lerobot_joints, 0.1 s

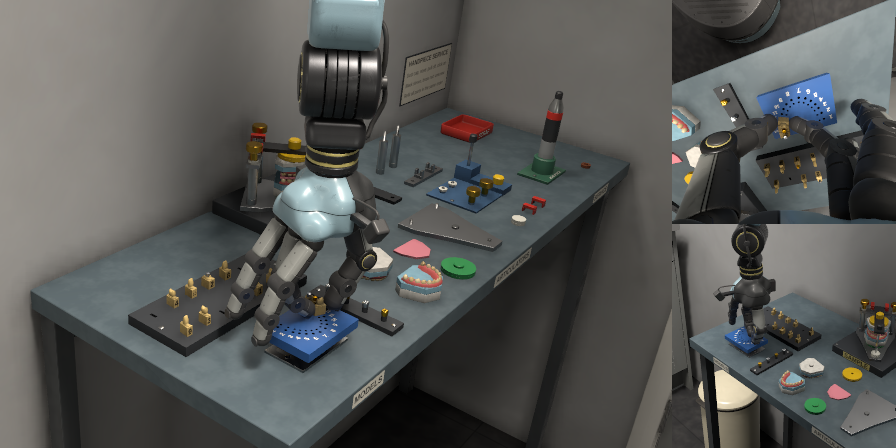R joints -36 74 -1 106 69 1 -119, 498 304 57, 0 -1 -100, 8 100 -1, 15, tips 0 -21 175, 30 95 175, 0 17 177, -30 99 175. Torso joints 858. Camera -159 841 589, 68 -57 -45, -60 -79 9
{"j1.pos": -36.3, "j2.pos": 74.0, "j3.pos": -1.2, "j4.pos": 106.1, "j5.pos": 69.4, "j6.pos": 0.5, "j7.pos": -118.8, "grip.pos": 10, "thumb_x.pos": 0.0, "thumb_y.pos": -20.9, "thumb_z.pos": 175.1, "index_x.pos": 30.3, "index_y.pos": 95.4, "index_z.pos": 175.2, "middle_x.pos": 0.0, "middle_y.pos": 17.2, "middle_z.pos": 177.4, "ring_x.pos": -30.3, "ring_y.pos": 99.3, "ring_z.pos": 174.8, "t1.pos": 858.4}

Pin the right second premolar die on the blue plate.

{"j1.pos": -36.3, "j2.pos": 74.0, "j3.pos": -1.2, "j4.pos": 106.1, "j5.pos": 69.4, "j6.pos": 0.5, "j7.pos": -118.8, "grip.pos": 15, "thumb_x.pos": 0.0, "thumb_y.pos": -24.3, "thumb_z.pos": 175.2, "index_x.pos": 30.3, "index_y.pos": 98.0, "index_z.pos": 174.0, "middle_x.pos": 0.0, "middle_y.pos": 21.5, "middle_z.pos": 177.5, "ring_x.pos": -30.3, "ring_y.pos": 101.5, "ring_z.pos": 173.4, "t1.pos": 858.4}
